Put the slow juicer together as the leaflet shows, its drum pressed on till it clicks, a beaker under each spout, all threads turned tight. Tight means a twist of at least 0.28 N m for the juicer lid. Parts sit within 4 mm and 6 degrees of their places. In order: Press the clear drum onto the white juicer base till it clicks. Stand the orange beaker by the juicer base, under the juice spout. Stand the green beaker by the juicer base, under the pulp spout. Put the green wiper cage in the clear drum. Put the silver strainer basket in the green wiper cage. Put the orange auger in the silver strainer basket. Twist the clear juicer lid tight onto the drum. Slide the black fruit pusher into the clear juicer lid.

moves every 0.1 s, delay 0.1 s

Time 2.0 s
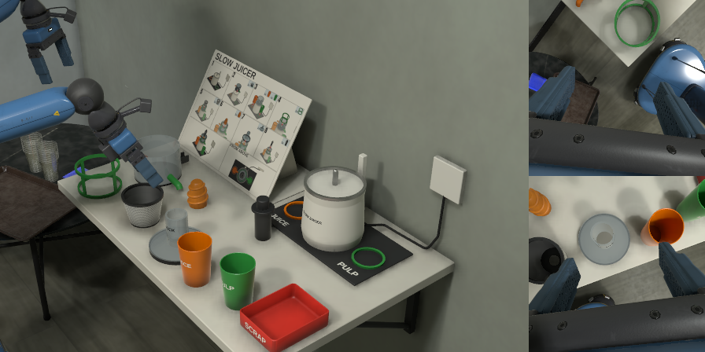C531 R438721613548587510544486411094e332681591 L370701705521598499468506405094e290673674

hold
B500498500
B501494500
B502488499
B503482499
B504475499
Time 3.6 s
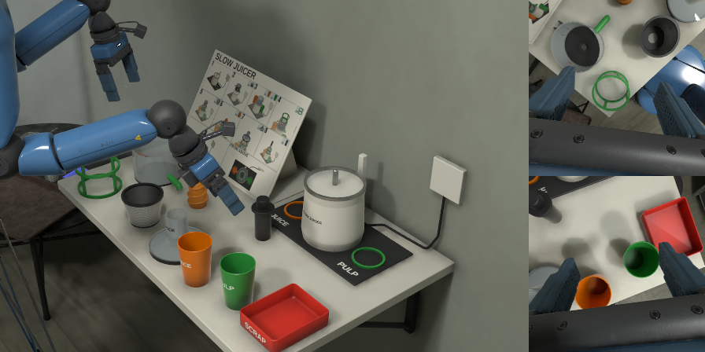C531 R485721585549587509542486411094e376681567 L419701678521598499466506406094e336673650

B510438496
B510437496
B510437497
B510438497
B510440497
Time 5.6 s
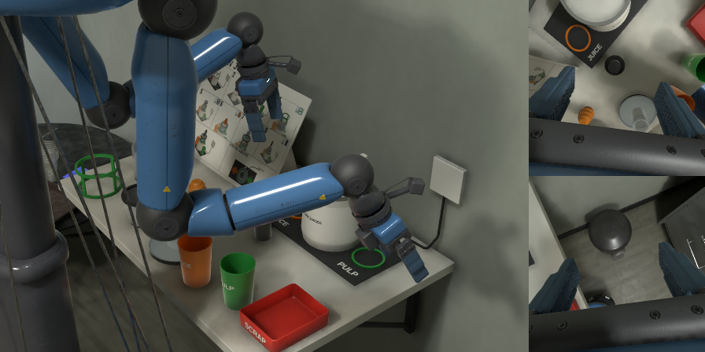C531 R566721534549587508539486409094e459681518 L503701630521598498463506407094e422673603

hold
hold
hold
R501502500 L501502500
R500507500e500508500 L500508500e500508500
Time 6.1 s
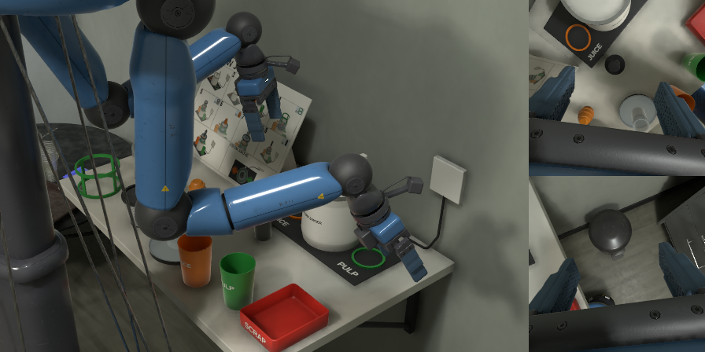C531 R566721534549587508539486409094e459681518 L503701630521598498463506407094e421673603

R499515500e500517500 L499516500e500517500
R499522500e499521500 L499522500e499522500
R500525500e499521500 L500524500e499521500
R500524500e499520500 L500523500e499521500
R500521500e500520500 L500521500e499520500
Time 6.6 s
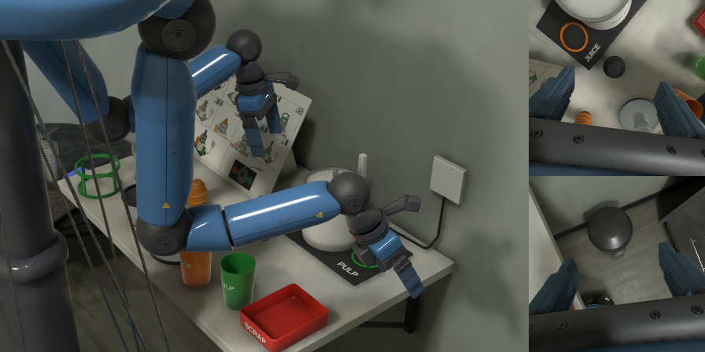C531 R566733534549587508539486409094e458691518 L503713630521598498463506407094e421684603

R500516500e500520500 L500517500e501519500
R500509500e501517500 L500509500e502515501
hold
hold
hold
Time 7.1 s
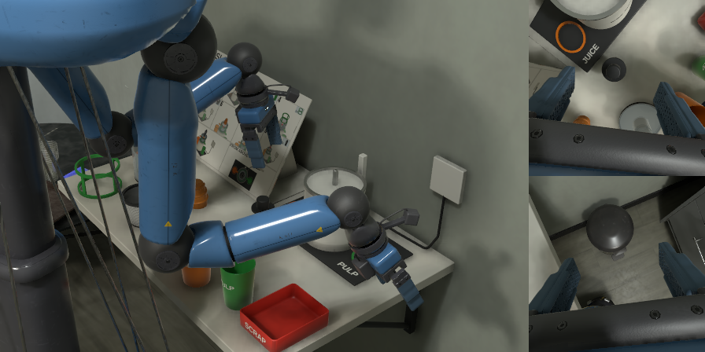C531 R566738534549587508539486409094e459698518 L503718630521598498463506407094e422690603

hold
R499499502 L498501501
R498495512500498500500 L491503509
R497491525501496500500 L483506519500499499500
R496486538501493500500 L474509528499498498500
R495482547502491501500 L469510534499497498500
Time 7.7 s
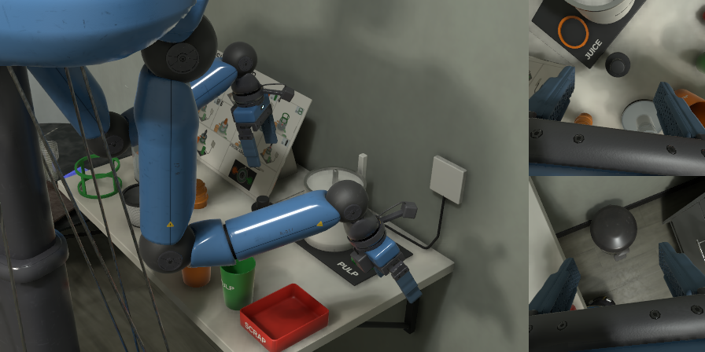C531 R565735542548587510543487411094e460698517 L498719635522597498464506407094e416692604

R495481550502489501500 L467510536499497498500
R495482550502487501500 L467509537499497498500
R494482550503486501500 L467509536499496498500
R494482550503485502500 L467508536499496498466
R494482550503484502500 L467508536499496497500
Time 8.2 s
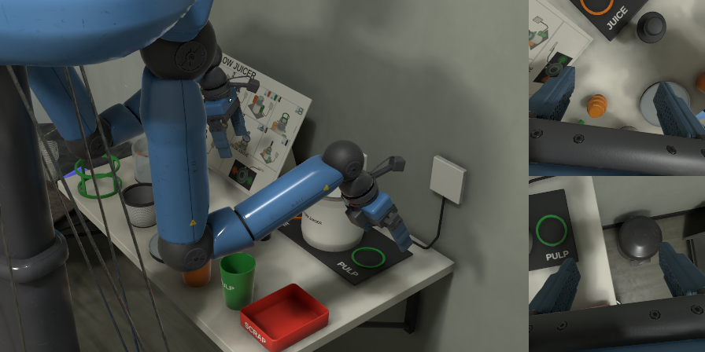C531 R562726567544587523560490421094e468698519 L481724654526596497469505405094e408694607

R493481550503484502500 L467508537499495497500
R493481550503484502500 L466509537499495497500
R493481550503485502500 L467509537498496497500
R493482550502486502500 L467509537498496497500
R494482549502487502500 L467510536499495498500
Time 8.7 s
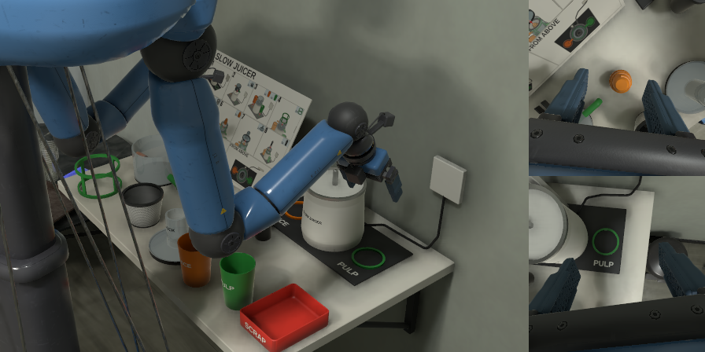C531 R558716594532587538581496442094e481697529 L463729674532595496478504403060e401694612

R494482549502488502500 L468512535499495498500
R494482547502490502500 L468513536499496497500
R495485537501493501500 L468515536499497497500
R496489526501495500500 L468518534499497498500
R498494514 L471522532499497499500
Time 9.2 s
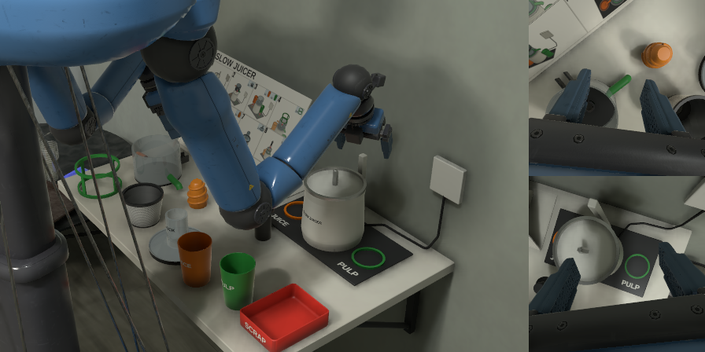C531 R555706620520587545591500459094e492692543 L445736694538592496485502401060e397691621

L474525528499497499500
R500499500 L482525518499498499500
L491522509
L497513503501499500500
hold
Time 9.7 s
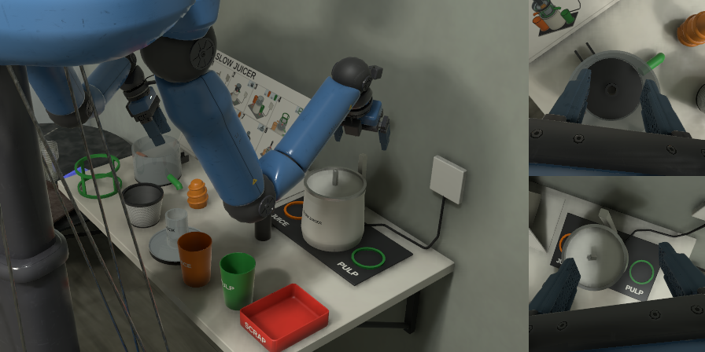C531 R555705623520586546592500461094e494691545 L433750707540591495489500401060e394687631

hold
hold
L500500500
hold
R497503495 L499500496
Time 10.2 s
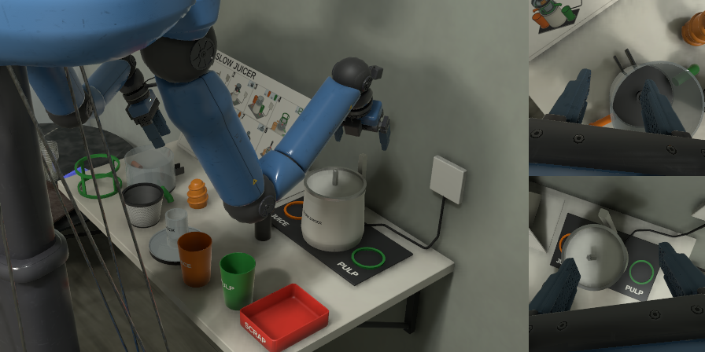C531 R555705623520586547592500461094e494691545 L433750707540591496490500401060e394687631

R490509486499500501500 L497499488
R483515475499501501500 L494499479
R477520466499502501500 L491498472500500501500
R473523462498502501500 L491498471
R471525461497502501500 L493499476
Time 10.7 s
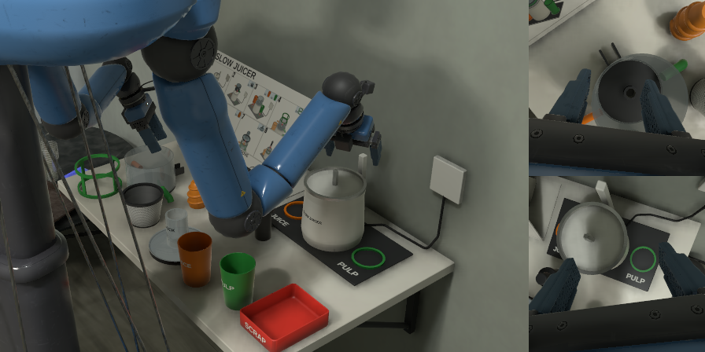C531 R548711614519587545592501460094e486695536 L431750699540592496490500401060e392692622

R472526462497502501500 L496500485
R473526462497502501500 L498500494
R473525462497502501500
R472525462498502501500
R474522465498502501500
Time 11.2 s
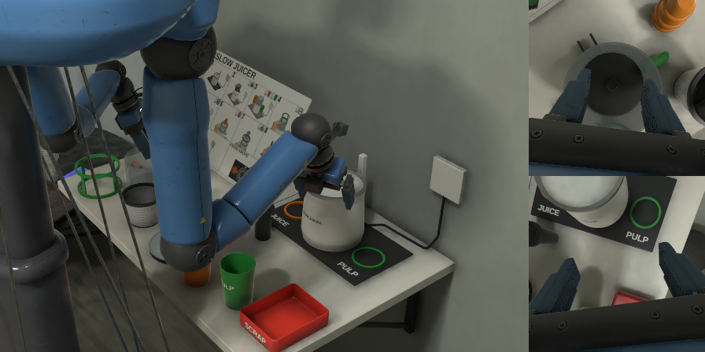C531 R531727590519590539590500456094e461698513 L429750692539592496490500401060e391694615

R480517473
R488511483
R495506492
R499502499
hold
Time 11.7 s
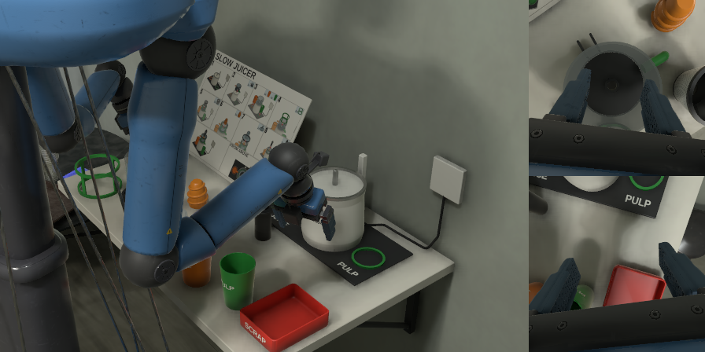C531 R523733579520590538589500455094e453696506 L429750692540592496490500401060e391694615

hold
hold
hold
hold
hold
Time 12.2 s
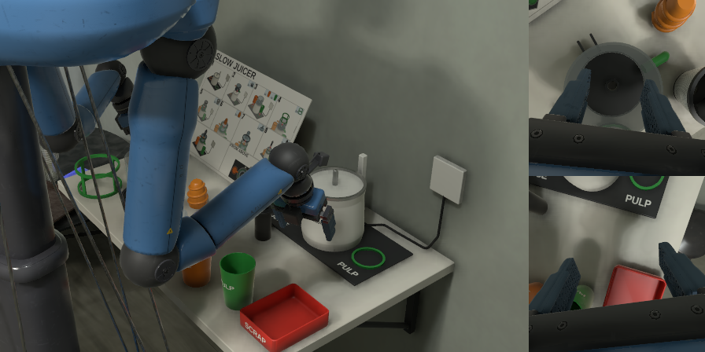C531 R523733580519591538589500455094e453696506 L429750692540592496490500401060e391694615

L500512500
L500524500
L500528500
L500526500
L500521500
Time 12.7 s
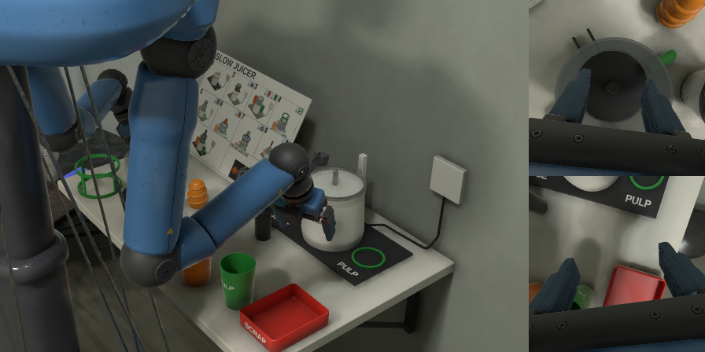C531 R523733580519591538589500455094e453696506 L429758692540592496490500401060e391694616

L500516500500499501534
L499509499
L499503499500500500500
hold
L500499500
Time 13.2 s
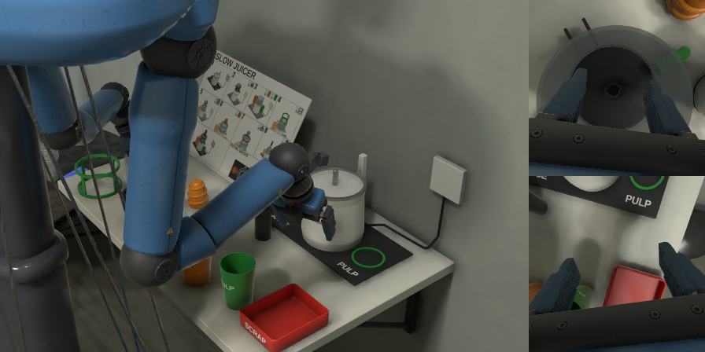C531 R523733580519591538589500455094e453696506 L428766692539592496490500400083e391693617

hold
hold
hold
L500489500
L501478500
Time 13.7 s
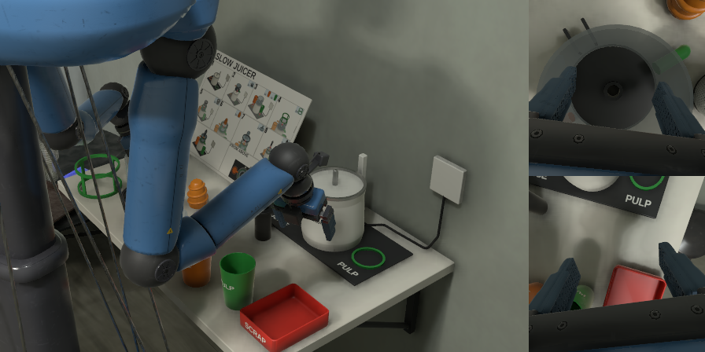C531 R523733580519591538589500455094e453696506 L429765692539592496490500400091e391693617

L502469499
L504465497
L507470495
L508479495
L505489497
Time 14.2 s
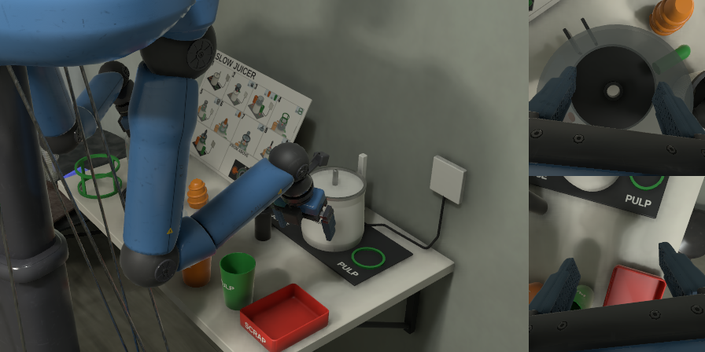C531 R523733580519591538589500455094e453696506 L431750690539592496490500400091e391694614

hold
hold
hold
hold
L509489494
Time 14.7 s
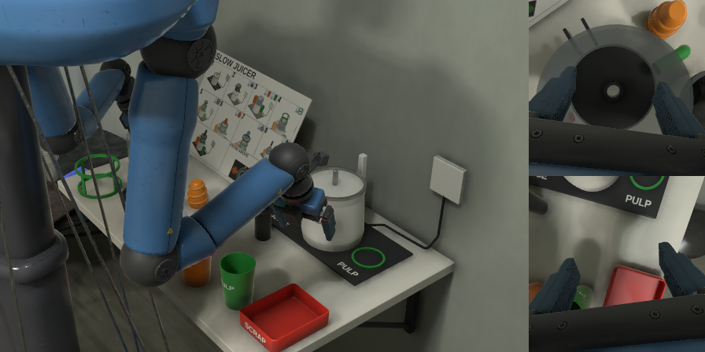C531 R523733580519591538589500455094e453696506 L432748690539592496490500400091e392694614

L519479488
L529474482
L537473478500499500500
L542475476
L543477476
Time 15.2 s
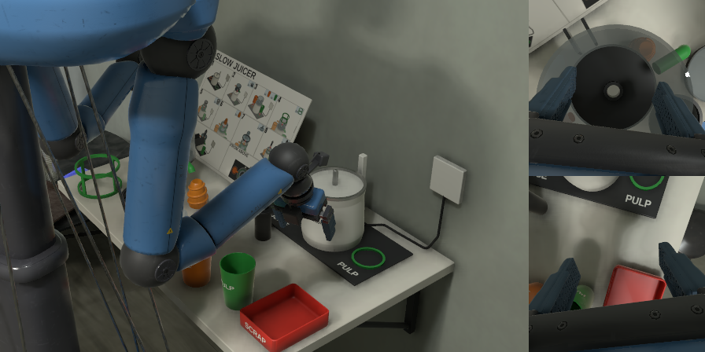C531 R523733580519591538589500455094e453696506 L449736680539592497491500400091e395695609

L544479477500499499500
L544480477
L545480477
L546480477
L546481478500499499500
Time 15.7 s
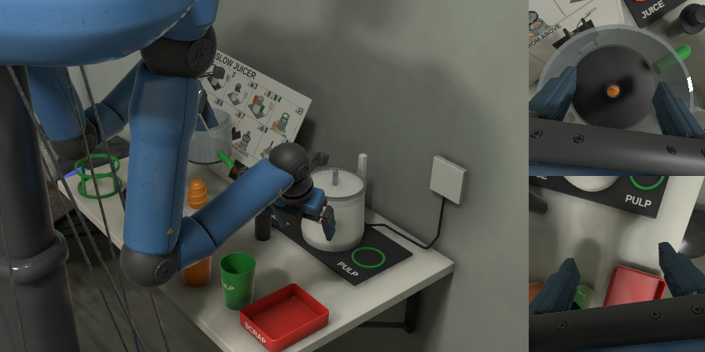C531 R523733580519591538589500455094e453696506 L473725667539592497492500400091e402694609

L546481478
L546481478
L546482479500499500500
L546482479
L546482478
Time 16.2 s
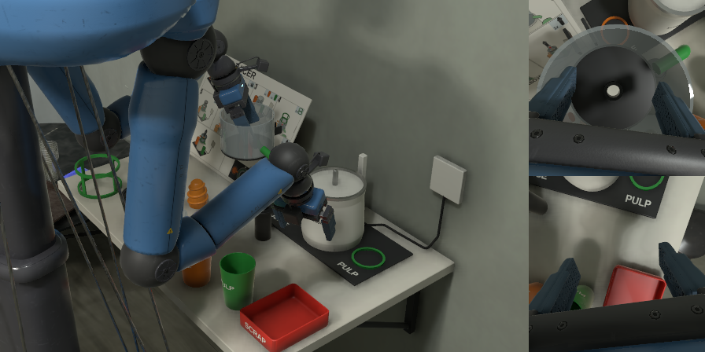C531 R523733580519591538589500455094e453696506 L499715655539592498495500400091e416690611

L546482478
L547483479500499499500
L547485478
L547487478
L548490477500499500500
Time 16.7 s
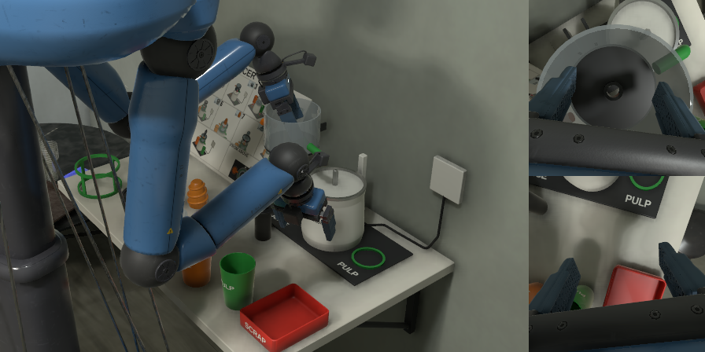C531 R523733580519591538589500455094e453696506 L523708644540592499496500400091e431683612

L547496477
L541507479
L533516483
L519520490
L506519497
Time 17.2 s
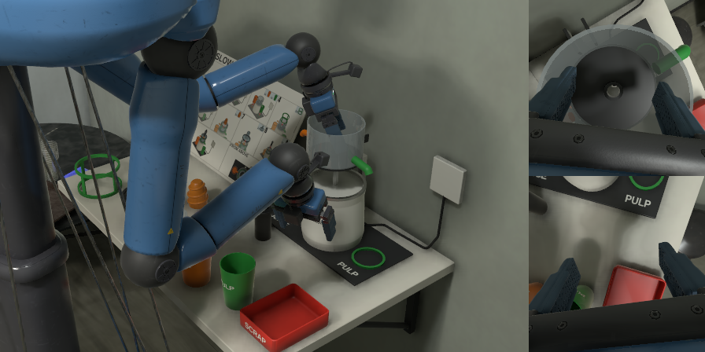C531 R523733580519591538589500455094e453696506 L545711633539592499496500400091e447672609

L500512500
L498504501
hold
hold
hold
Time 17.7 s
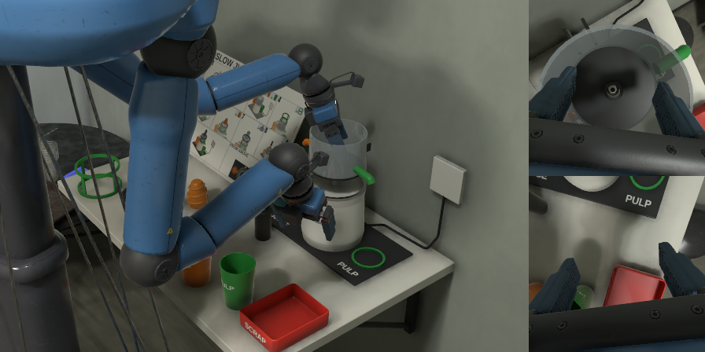C531 R523733580519591538589500455094e453696506 L546716633540592499496500400091e447672609

L499504500
L498509500
L498512500
L499513500
L500515500
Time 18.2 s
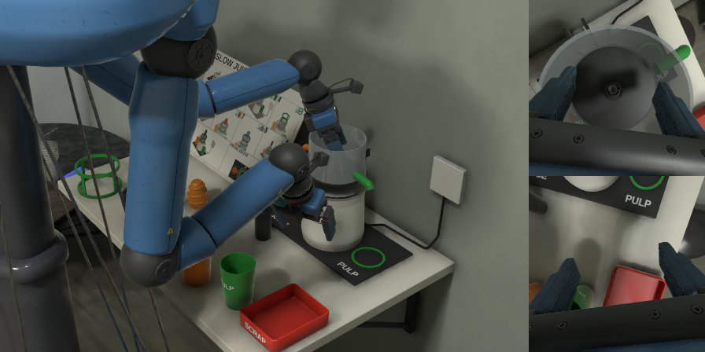C531 R523733580519591538589500455094e453696506 L545720633540592499496500400091e446672609

L500516499500499500500
L500514499
L499511500
L499505500
L499501500
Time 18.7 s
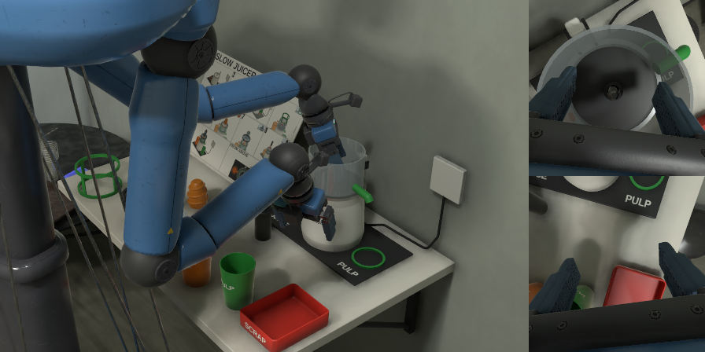C531 R523733580519591538589500455094e453696506 L546728633540592499497500400091e446673608

L500501500500500500500
hold
L500502500
L500506500
L499512500
L499518500
L499524500
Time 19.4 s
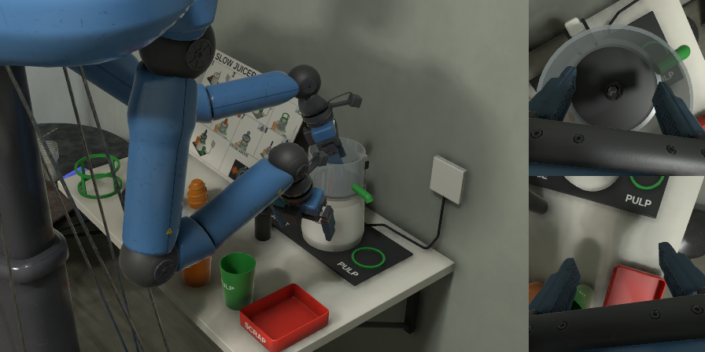C531 R523733580519590538589500455094e453696506 L546728633540592499497500400091e447672609

L499528499
L498532499
L498532499
hold
hold
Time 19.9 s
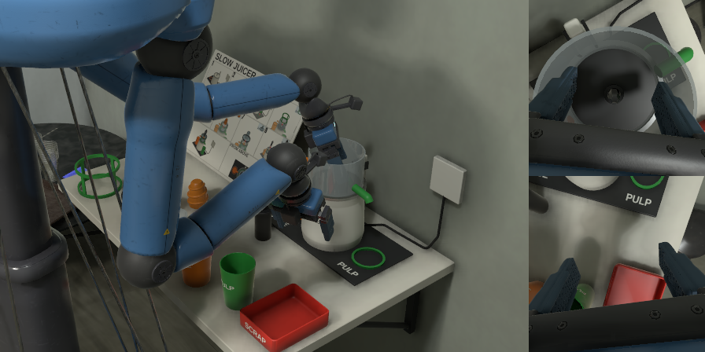C531 R522733579520590538589500455094e453696506 L546730633541591500498501400090e448671609

hold
hold
L496527499
hold
L496525499
L496519499
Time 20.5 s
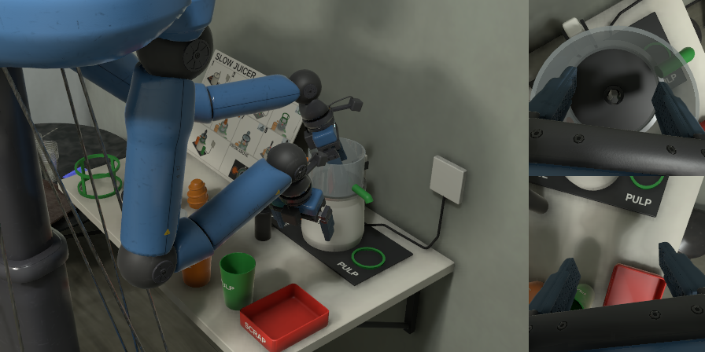C531 R523733579520590538589500455094e453696506 L546730633541591500498501400090e448671609

L496511499
L497506499
L497500499
L497497499
L497494499
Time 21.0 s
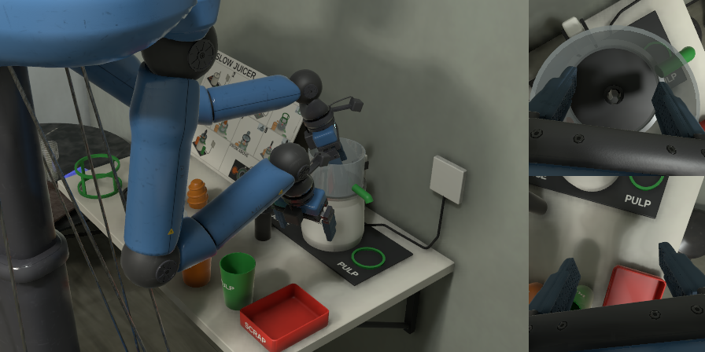C531 R524734580519591538589500455094e453696506 L546730633540592500498501400090e446673608

L497493499
hold
R498499499500500500500
hold
hold
L497493499499501500490
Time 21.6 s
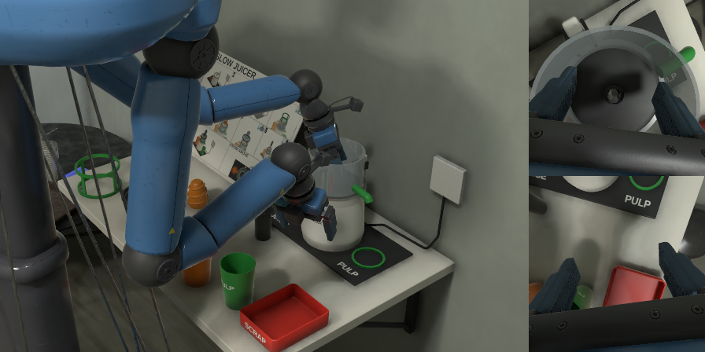C531 R524734580519591538589500455094e453696506 L546730633540592500498501400090e446673608

L497493499499501500490
L497493499499501500490
hold
L497496499500500499493
hold
hold
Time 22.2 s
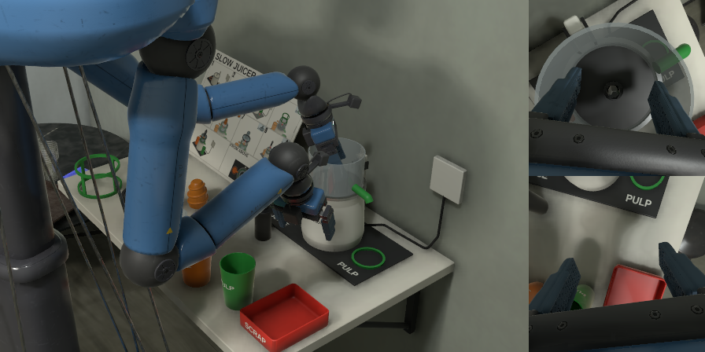C531 R523733580519591538589500455094e453696506 L545728633540592499497500400080e446673608

hold
hold
hold
L499499500
hold
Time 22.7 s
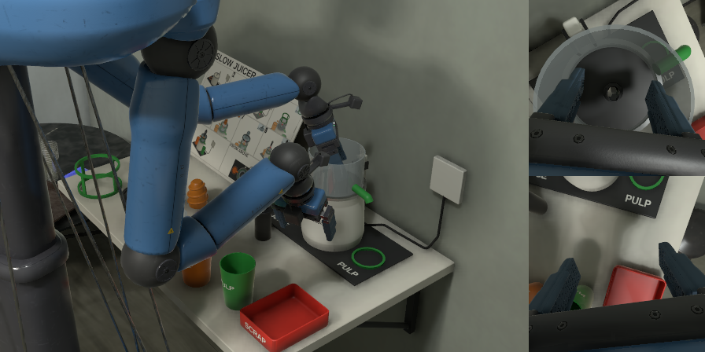C531 R523733580519591538589500455094e453696506 L546729633540592499497500400074e446673608

hold
R500500500
hold
hold
L499486500
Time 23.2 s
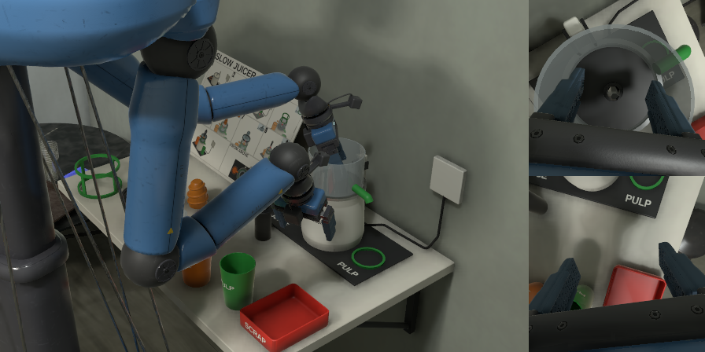C531 R523733580519591538589500455094e453696506 L546729633540592499497500400074e446673608

L499470500
L498459499
L493457496
L479466489
L464480482499501500520
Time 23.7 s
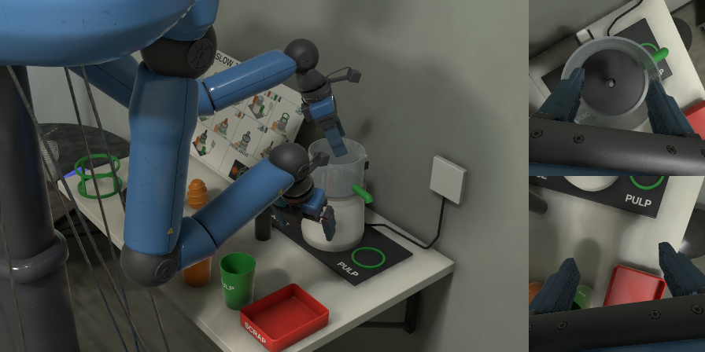C531 R523733580519591538589500455094e453696506 L541709631540592499497501400074e444675607

L454494478499502500500
L451504476500503500500
L451511476500503500500
L452515477500502500500
L454517477500502500500
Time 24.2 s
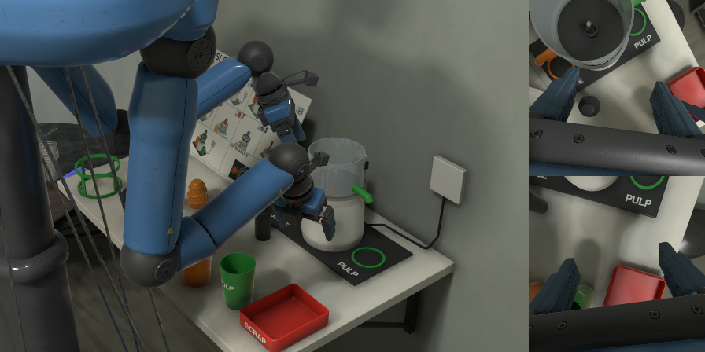C531 R523733580519591538589500455094e453696506 L518710620541591497493500400092e426688601

L454519477500503500500
L454521477499503500500
L454523477499503500500
L455523478500503500500
L456524478500503500500
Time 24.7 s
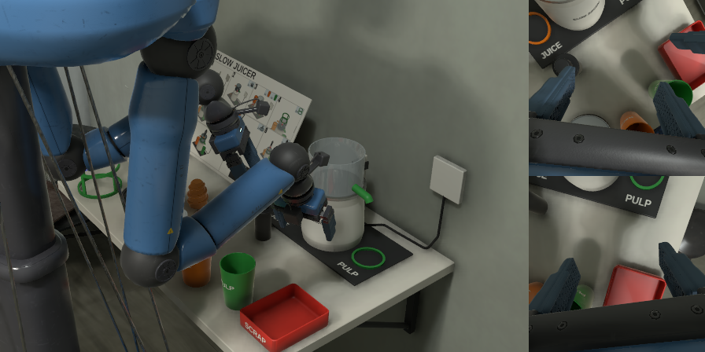C531 R523733580519591538589500455094e453696506 L493721607541591495488500401094e399697592

L457526479
L458528480500502501500
L460530480
L464532483500502500500
L476531488
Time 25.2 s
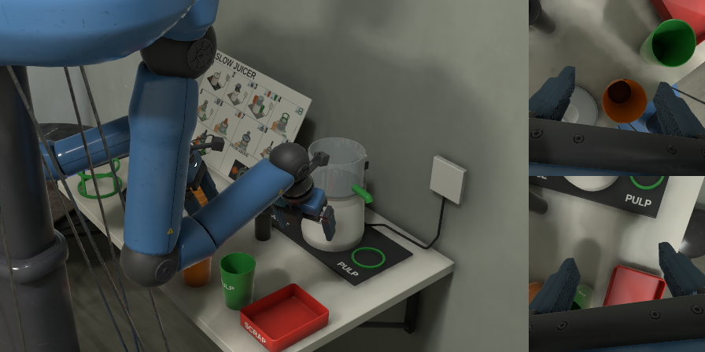C531 R523733580519591538589500455094e453696506 L470737596541591494484501401094e370697586

L488526494
L495515498
L499505499
hold
hold
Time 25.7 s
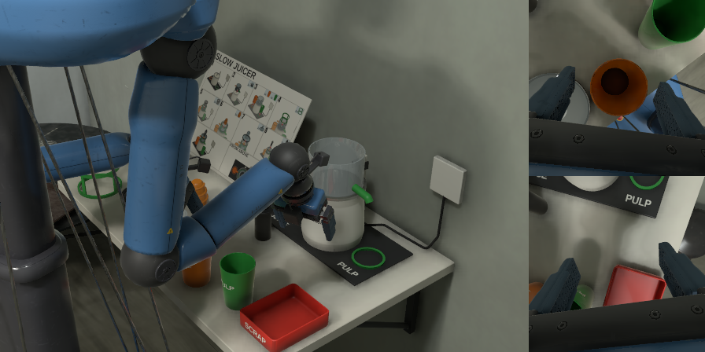C531 R523733580519591538589500455094e453696506 L465746593541591493483500401094e361695585

L500507497
L501515495
L501518496
L501518499
L500516500
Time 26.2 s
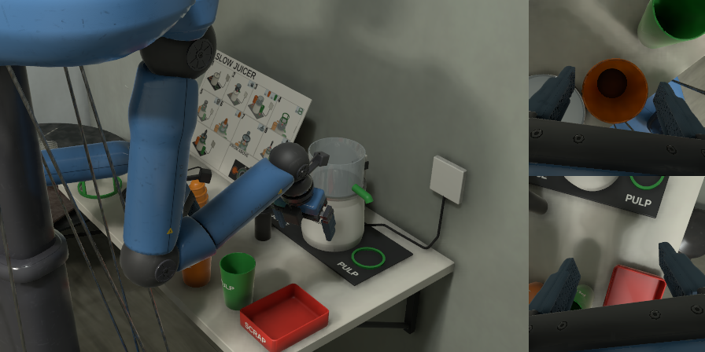C531 R523733580519591538589500455094e453696506 L465752592541591493483500401094e361695586

L500512500
L499506500
L499502500
hold
L500500500500500500477
hold
